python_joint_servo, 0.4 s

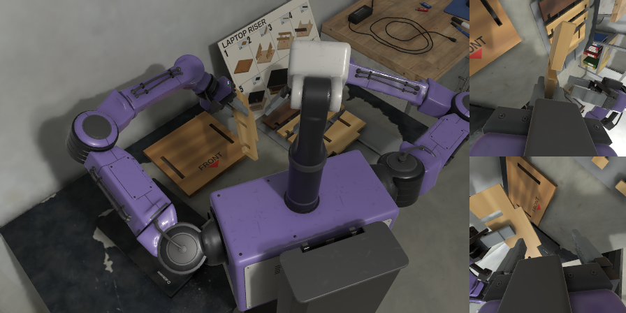R joints 80 70 112 128 -49 -78 103, 420 -122 222, 12 61 -78, -38 -70 -61, 94. L joints 123 29 59 94 -7 -64 44, 479 -16 227, -17 -61 -77, -15 -76 63, 16. Torso joints 649. Base. Camera -364 242 1113, 61 -17 -77, -31 -95 -4
right.servo_j([1.397, 1.226, 1.949, 2.230, -0.848, -1.354, 1.791])
right.gripper.move(0.094)
left.servo_j([2.144, 0.498, 1.032, 1.647, -0.124, -1.124, 0.763])
left.gripper.move(0.016)
torso.move(0.649)
base.move(0.000, 0.000, 0.000)

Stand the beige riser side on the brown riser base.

right.servo_j([1.346, 1.322, 1.876, 2.189, -0.915, -1.521, 2.015])
left.servo_j([2.289, 0.534, 0.816, 1.693, -0.264, -1.166, 1.009])
left.gripper.move(0.000)
